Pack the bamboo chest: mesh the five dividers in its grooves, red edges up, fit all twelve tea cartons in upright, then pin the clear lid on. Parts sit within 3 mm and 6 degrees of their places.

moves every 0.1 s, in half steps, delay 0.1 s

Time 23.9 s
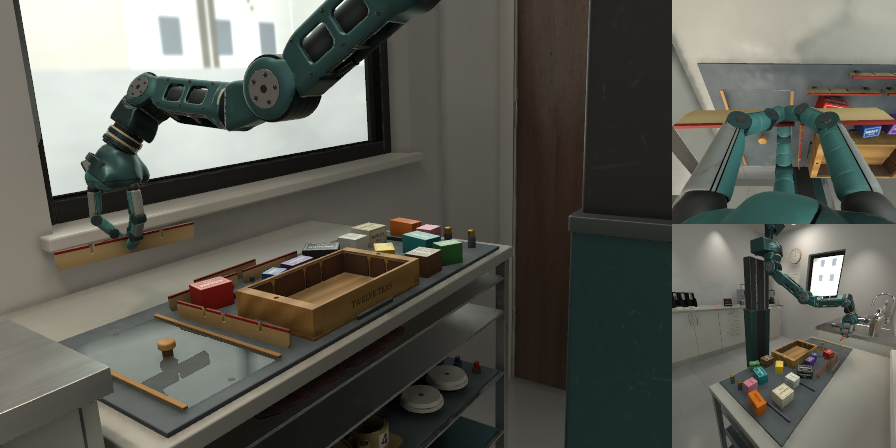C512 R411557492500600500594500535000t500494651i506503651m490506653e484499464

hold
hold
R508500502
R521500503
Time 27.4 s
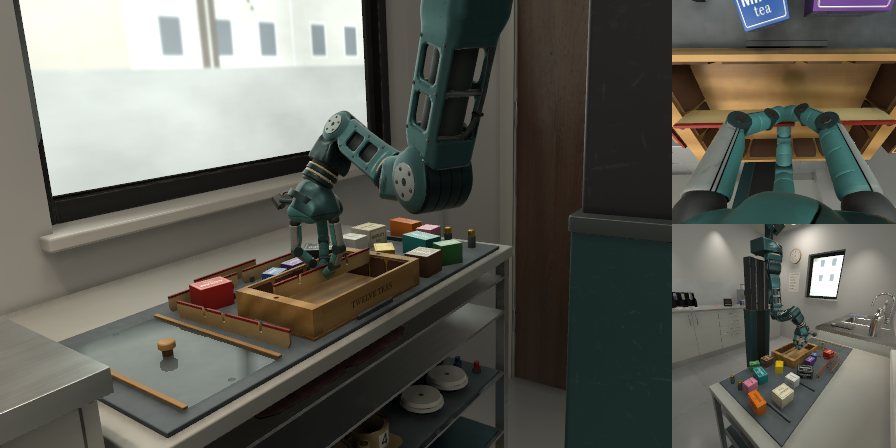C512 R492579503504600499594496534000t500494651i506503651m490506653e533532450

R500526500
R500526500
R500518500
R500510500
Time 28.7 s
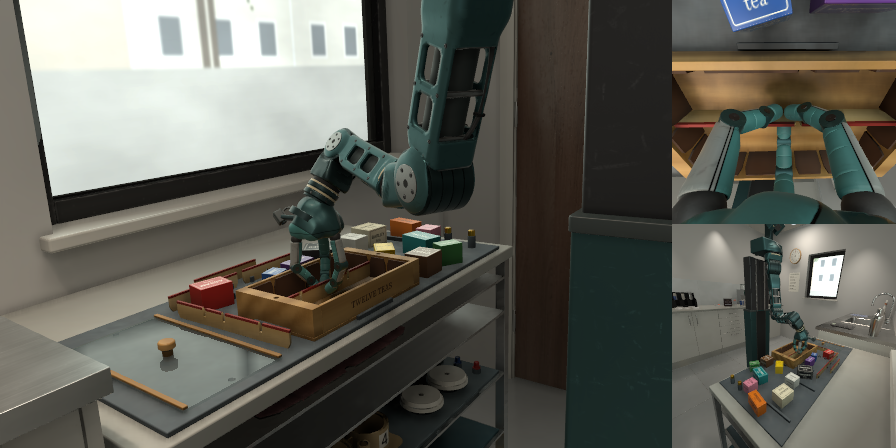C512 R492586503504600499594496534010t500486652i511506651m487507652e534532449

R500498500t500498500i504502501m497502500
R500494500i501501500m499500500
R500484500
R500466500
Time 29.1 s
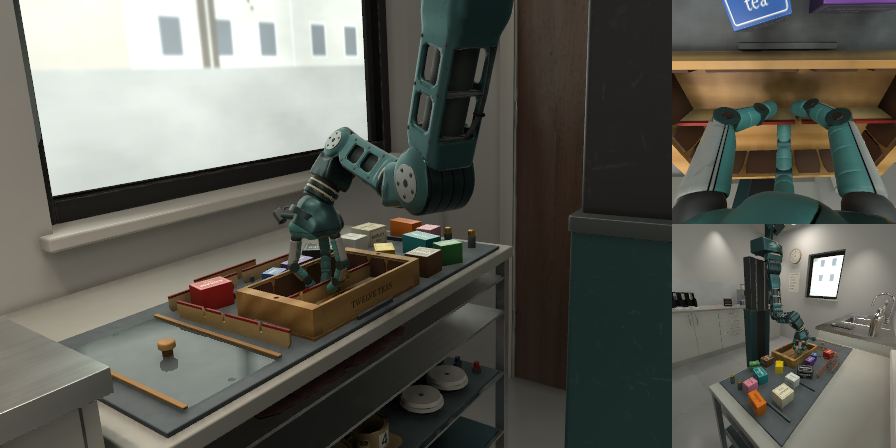C512 R492585503504600499594496534020t500482652i516509653m484509652e534532449

R498450499t500499500i501500500m499500500
R495448496500498500500
R489458491500494500500
R470476475500486500500
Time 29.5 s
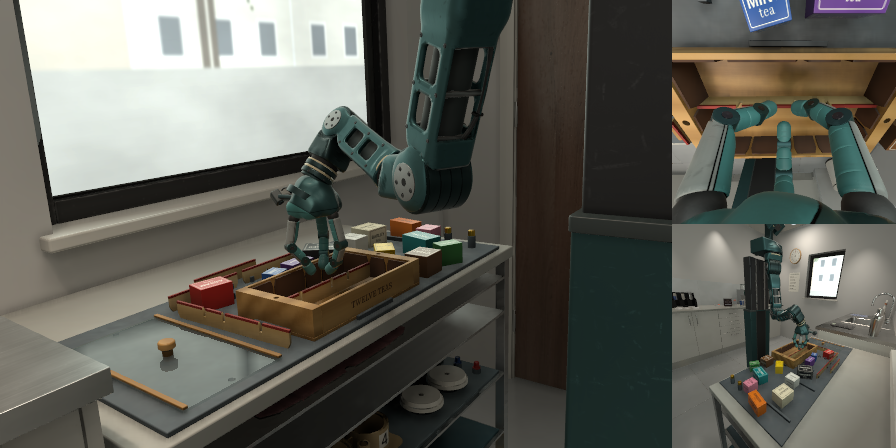C512 R492575502504600500594496535021t500481652i516509653m483510652e533532450

R447490458500476500500
R423498438499466502500
R407498425498460504500
R401500418498458504500
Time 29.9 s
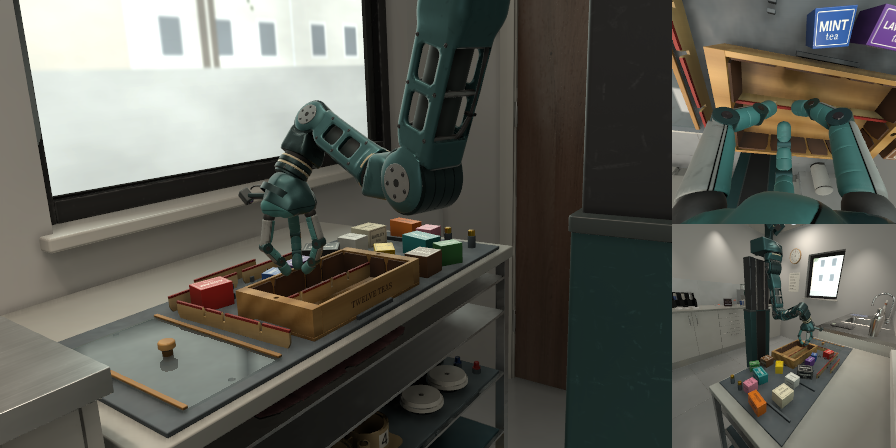C512 R479573492503600501585497553022t500481652i517510653m483510652e530532449

R404502421498458504500
R417514431498462504500
R435524446498470504500
R459526466498482504500
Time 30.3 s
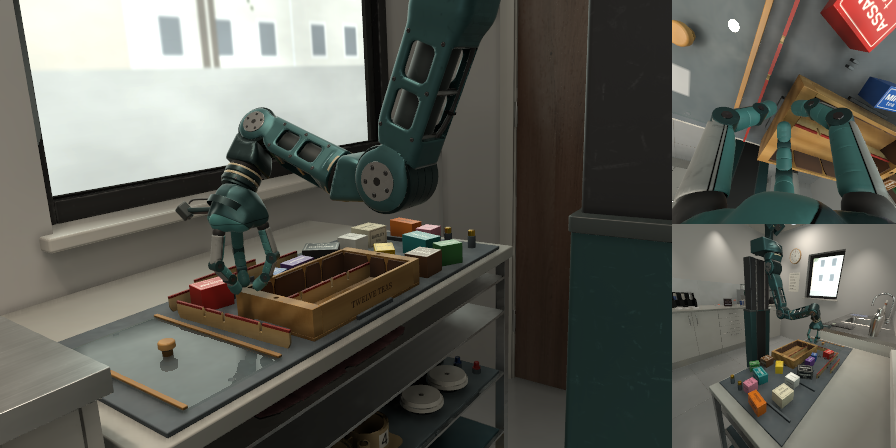C512 R460575476502600501566498575022t500481652i517510653m483510652e521530447

R479518484498492504500
R494510495
hold
hold
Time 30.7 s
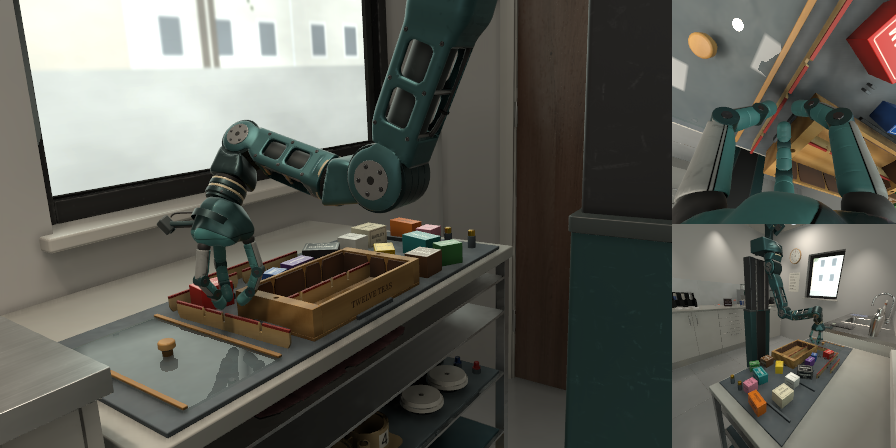C512 R456578473500600500562500579022t500481652i517510653m483510652e518529447

hold
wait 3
R500508500500498500500
R501516498
R501530498
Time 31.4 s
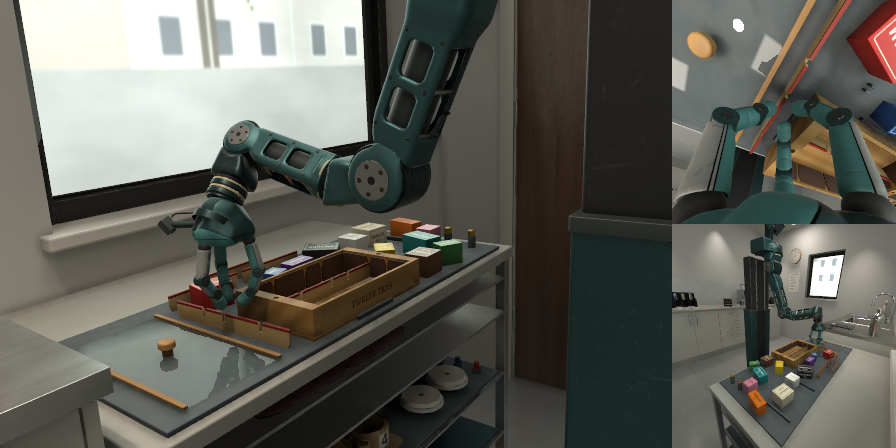C512 R456579473500600500561500579022t500481652i517510653m483510652e519529447

R500540500t500503500i497498500m502499500
R500536500t500505500i495497500m504498500
R500522500t500505500
R500510500500500500500t500505500i495497500m504497500
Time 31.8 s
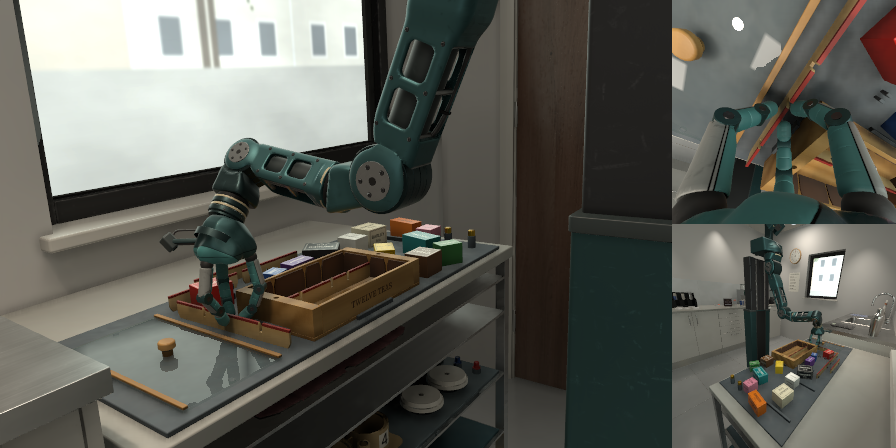C512 R456586472500600500561500579018t500483652i515508653m484509653e519530446

Rt500505500i495497500m504497500
Rt500505500i495497500m504497500
Rt500500499i494497499m505497500
Rt500502499i497498498m502499499
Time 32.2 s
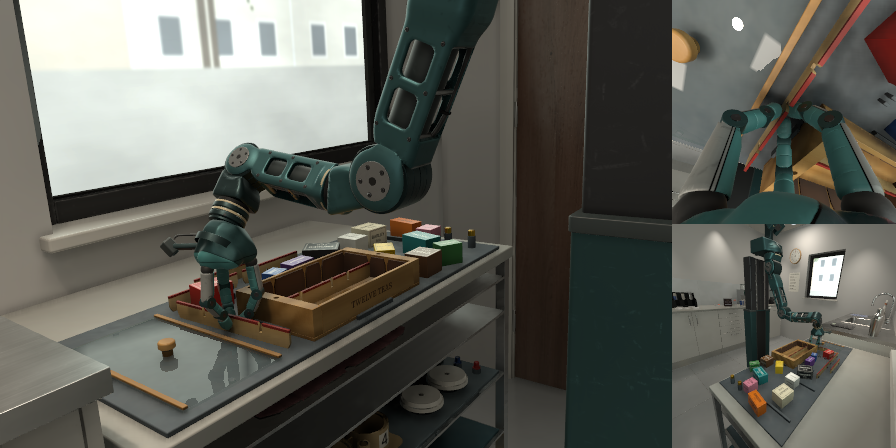C512 R456587472500600500561500579008t500488653i510506654m489506653e519530446

Rt500513493i485491490m513492491
Rt500524486i475485480m524486481
Rt500530480i469482472m530482473
R500498500m527484476
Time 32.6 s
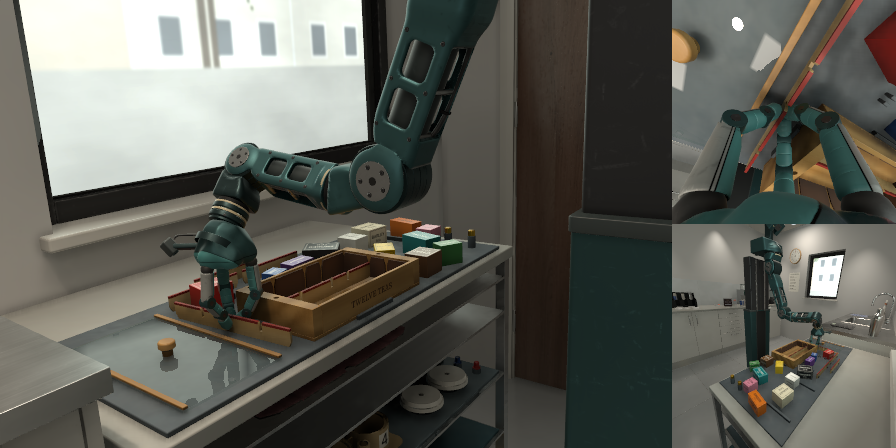C512 R456587472500600500561500579001t500488653i506503651m493504650e519530446

R500494500i471483474m528484474
R500486500t500528481i472483474m528484475
R502468501i472483475
R504448502500504500500i472482475
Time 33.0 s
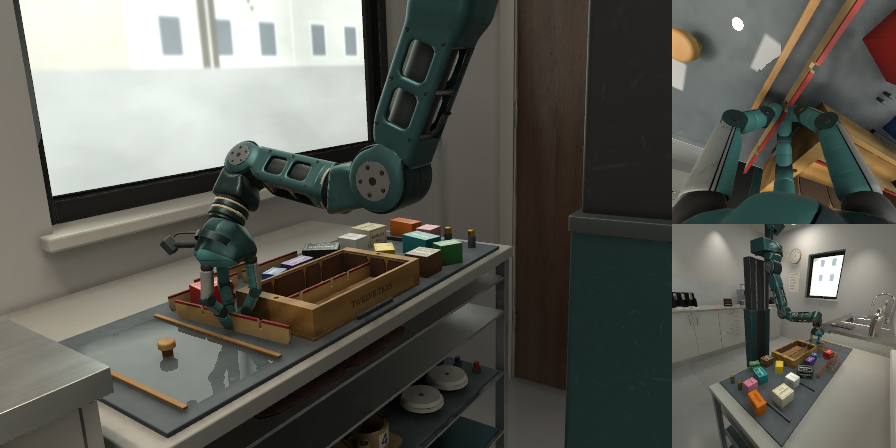C512 R456585472500600500561500579000t500489652i505503651m494503650e519530446

R514436508500516500500i472482475
R526436514500528500500i472482475
R544452520498544499500i473482475
R558470527499558497500t500529481i473482475
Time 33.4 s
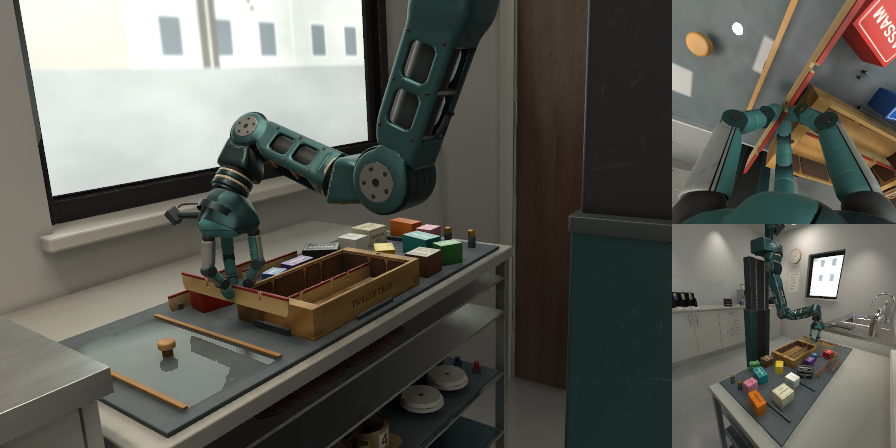C512 R459573474500600500569500572000t500489652i505503651m494503650e521530446

R566488533501566498500i473482475
R570496534500570500500i473482475
R572500535500572500500i473482476
R570500534501572498500i473481476
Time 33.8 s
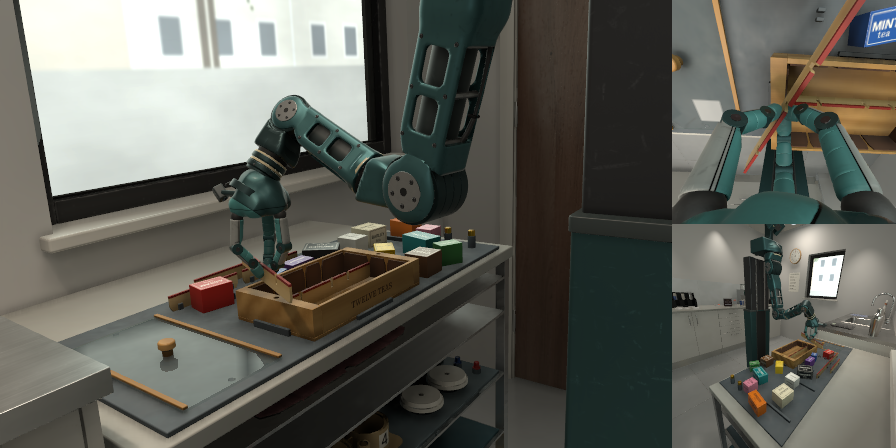C512 R472569481500600499594500533000t500489652i505503651m494503650e531534441

R570502534501570498500i473481476
R570502534501572498500i474481476
R570500534501570498500i474481476
R568500533503568499500i474481476
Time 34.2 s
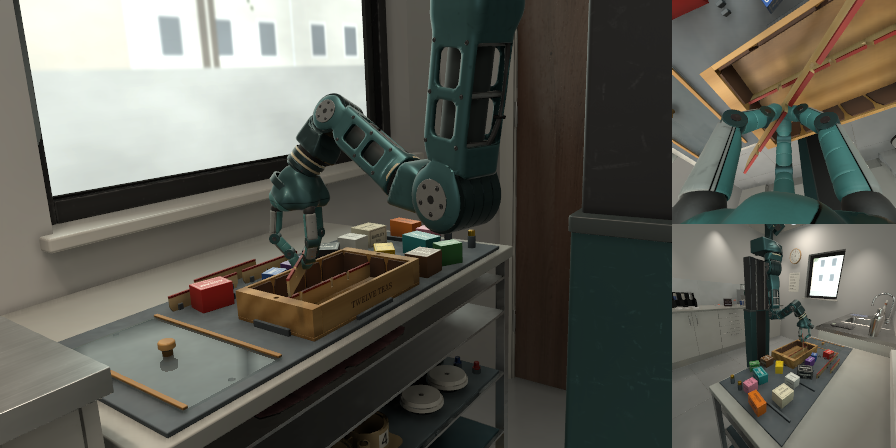C512 R487569488500600499598500480000t500489652i505503651m494503650e539535434

R557504528503558499500i474481476
R545510521501546498500t499529480i474481476
R529514513501530498500t499529480i474481476
R515516507501514498500t499529480i474480476
